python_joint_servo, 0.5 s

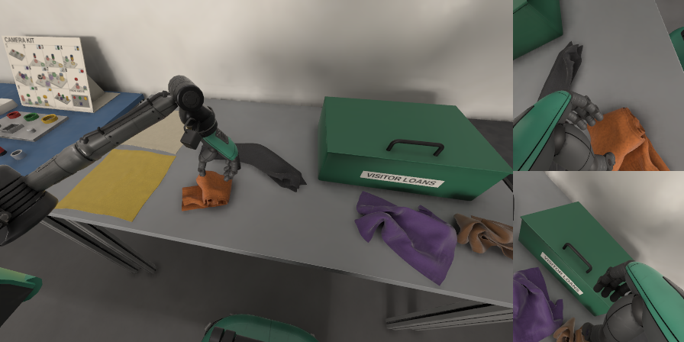R joints 82 99 -52 121 96 -71 12, 427 -374 283, 0 0 -100, 98 21 0, 47, tips 15 16 124, 21 78 125, 4 78 125, -13 78 122, -27 80 109. L joints 60 51 -50 108 75 -92 -22, 456 204 87, -14 39 -91, -33 85 41, 48, tips 15 -15 124, 21 -78 125, 4 -79 125, -12 -79 122, -28 -82 109. Torso joints 230. Base. Head 12 40. Camera 144 17 479, 65 15 -74, 20 -98 -3
right.servo_j([1.428, 1.730, -0.901, 2.104, 1.681, -1.245, 0.213])
right.gripper.move(0.047)
right.move_thumb(0.015, 0.016, 0.124)
right.move_index(0.021, 0.078, 0.125)
right.move_middle(0.004, 0.078, 0.125)
right.move_ring(-0.013, 0.078, 0.122)
right.move_little(-0.027, 0.080, 0.109)
left.servo_j([1.043, 0.890, -0.876, 1.879, 1.301, -1.611, -0.387])
left.gripper.move(0.048)
left.move_thumb(0.015, -0.015, 0.124)
left.move_index(0.021, -0.078, 0.125)
left.move_middle(0.004, -0.079, 0.125)
left.move_ring(-0.012, -0.079, 0.122)
left.move_little(-0.028, -0.082, 0.109)
torso.move(0.230)
base.move(0.000, 0.000, 0.000)
head.move(0.201, 0.700)

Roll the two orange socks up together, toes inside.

right.servo_j([1.428, 1.730, -0.901, 2.104, 1.682, -1.245, 0.213])
left.servo_j([1.117, 0.765, -0.941, 1.805, 1.235, -1.702, -0.342])
left.gripper.move(0.050)
left.move_thumb(0.015, -0.014, 0.124)
left.move_index(0.021, -0.079, 0.125)
left.move_ring(-0.012, -0.080, 0.122)
left.move_little(-0.028, -0.082, 0.110)
